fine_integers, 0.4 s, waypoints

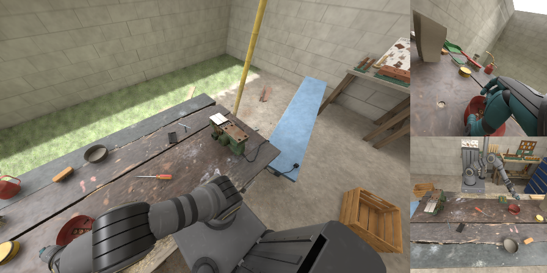R 289 545 911, 6 39 -92, 88 41 23, 30, tips 13 10 91, 13 68 92, 5 37 62. Base. Head -38 52. Camera -1 113 1559, 49 -39 -78, -62 -78 0
28941,54462,91114,-15302,-25099,-5546,3015,1274,993,9111,1288,6849,9170,545,3685,6204,0,0,0,-6689,8994

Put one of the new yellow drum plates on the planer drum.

21697,43128,88104,-21354,-18520,-5236,3024,1266,974,9106,1287,6862,9174,547,3702,6180,2,1,1,-6675,8993
